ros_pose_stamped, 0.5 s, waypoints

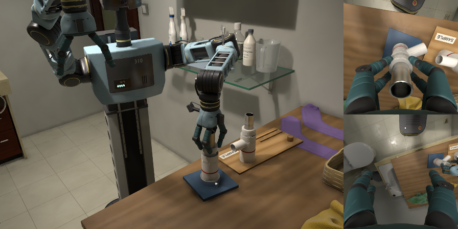R 505 -200 467, 0 0 -100, 0 100 0, 112, tips 19 -66 131, 19 66 131, -19 66 131, -19 -66 131. L 560 138 157, -1 0 -100, -41 91 0, 29, tips 19 22 130, 19 -23 130, -19 -23 130, -19 23 131. Base. Camera 1313 -256 680, -85 30 -43, 36 93 -6
right_pose: {position: {x: 0.5046, y: -0.1999, z: 0.4665}, orientation: {x: 0.000, y: -1.000, z: 0.000, w: 0.001}}
right_gripper: {position: 0.1117}
right_thumb: {thumb_x: 0.0186, thumb_y: -0.0659, thumb_z: 0.1312}
right_index: {index_x: 0.0186, index_y: 0.0657, index_z: 0.1312}
right_middle: {middle_x: -0.0186, middle_y: 0.0657, middle_z: 0.1312}
right_ring: {ring_x: -0.0186, ring_y: -0.0657, ring_z: 0.1312}
left_pose: {position: {x: 0.5602, y: 0.1376, z: 0.1570}, orientation: {x: 0.209, y: -0.978, z: 0.000, w: 0.003}}
left_gripper: {position: 0.0294}
left_thumb: {thumb_x: 0.0191, thumb_y: 0.0224, thumb_z: 0.1302}
left_index: {index_x: 0.0186, index_y: -0.0231, index_z: 0.1305}
left_middle: {middle_x: -0.0186, middle_y: -0.0233, middle_z: 0.1305}
left_ring: {ring_x: -0.0186, ring_y: 0.0232, ring_z: 0.1306}
base: {forward: 0.0000, left: 0.0000, turn_left: 0.000}

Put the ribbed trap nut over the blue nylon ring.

right_pose: {position: {x: 0.5037, y: -0.2000, z: 0.4670}, orientation: {x: 0.000, y: -1.000, z: 0.000, w: 0.001}}
left_pose: {position: {x: 0.5592, y: 0.1391, z: 0.1585}, orientation: {x: -0.053, y: -0.999, z: 0.000, w: 0.002}}
left_gripper: {position: 0.0143}
left_thumb: {thumb_x: 0.0182, thumb_y: 0.0069, thumb_z: 0.1251}
left_index: {index_x: 0.0196, index_y: 0.0029, index_z: 0.1195}
left_middle: {middle_x: -0.0176, middle_y: 0.0037, middle_z: 0.1195}
left_ring: {ring_x: -0.0176, ring_y: -0.0039, ring_z: 0.1196}
base: {forward: 0.0000, left: 0.0001, turn_left: 0.000}
